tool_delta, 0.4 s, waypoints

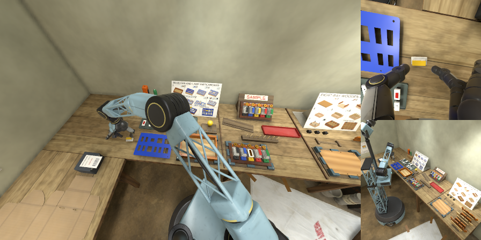R -407 779 461, 1 100 -1, -100 1 0, 54, tips 0 -40 176, 30 125 157, 0 37 178, -30 124 157. Base. Head 35 52. Camera 863, 0 79 61, 100 0 0

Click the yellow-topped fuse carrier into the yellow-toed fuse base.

R499497513500500500501t500500500i500500500m500500500r500500501 E499500
